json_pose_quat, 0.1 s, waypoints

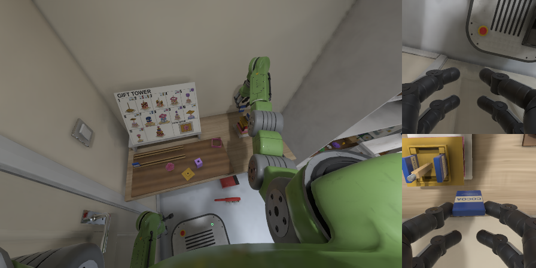R 669 -418 1067, 15 1 -99, 0 100 1, 30, tips 18 -23 147, 18 23 147, -18 16 145, -18 -17 145. L 196 190 690, 0 0 -100, -98 -20 0, 21, tips 18 18 146, 18 -18 147, -18 -18 147, -18 18 147. Base. Head -14 53. Camera 105 -19 1622, 58 -14 -80, -24 -97 0
{"right": {"position": [0.669, -0.418, 1.067], "rotation": [0.077, 0.000, 0.997, 0.006], "gripper": 0.030, "thumb": [0.018, -0.023, 0.147], "index": [0.018, 0.023, 0.147], "middle": [-0.018, 0.016, 0.145], "ring": [-0.018, -0.017, 0.145]}, "left": {"position": [0.196, 0.190, 0.690], "rotation": [0.002, -0.774, 0.634, 0.000], "gripper": 0.021, "thumb": [0.018, 0.018, 0.146], "index": [0.018, -0.018, 0.147], "middle": [-0.018, -0.018, 0.147], "ring": [-0.018, 0.018, 0.147]}, "base": [0.000, 0.000, 0.000], "head": [-0.242, 0.930]}

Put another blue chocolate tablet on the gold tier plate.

{"right": {"position": [0.667, -0.466, 1.059], "rotation": [0.083, 0.002, 0.997, 0.000], "gripper": 0.016, "thumb": [0.018, -0.020, 0.146], "index": [0.018, 0.019, 0.146], "middle": [-0.018, 0.019, 0.146], "ring": [-0.018, -0.020, 0.146]}, "left": {"position": [0.195, 0.191, 0.690], "thumb": [0.018, 0.019, 0.147]}, "base": [-0.001, 0.000, 0.000], "head": [-0.233, 0.930]}
